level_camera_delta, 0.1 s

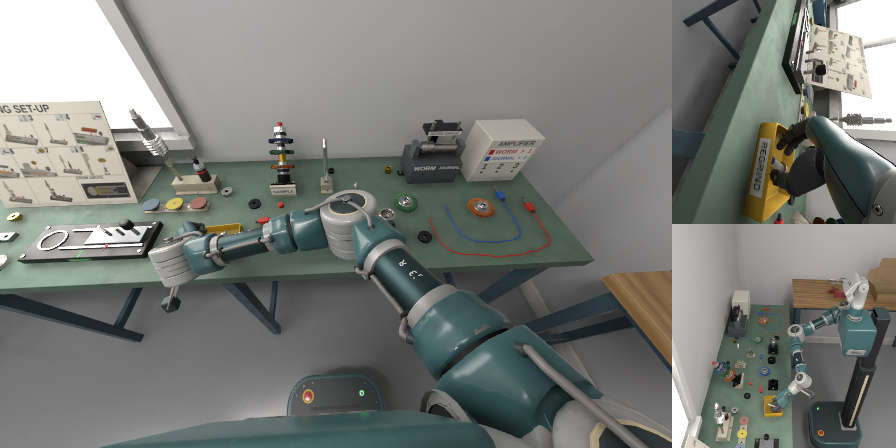R -340 528 333, 24 78 58, -93 1 38, 29, tips 15 25 124, 24 69 125, 6 68 125, -10 40 61, -22 40 55. Base. Camera 558, 0 80 60, 100 0 0

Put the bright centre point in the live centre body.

R500500500500500500501t500499500i500500500m500500500r500501504l500500501 B500500500
